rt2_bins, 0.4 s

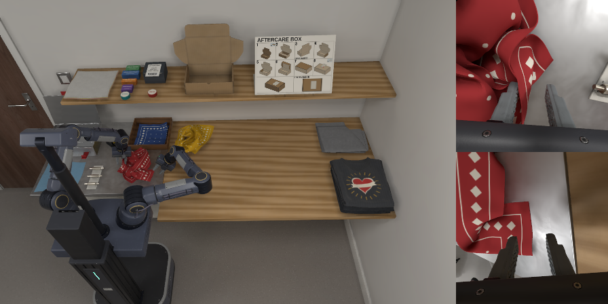R 415 -220 847, 0 65 -76, -11 -76 -64, 34. L 483 19 846, -7 25 -97, -25 93 26, 33. Base. Camera -847 -708 2449, 66 3 -75, 1 -100 -3

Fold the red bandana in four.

0 128 128 128 128 128 128 175 126 131 128 126 126 122 178 128 128 128
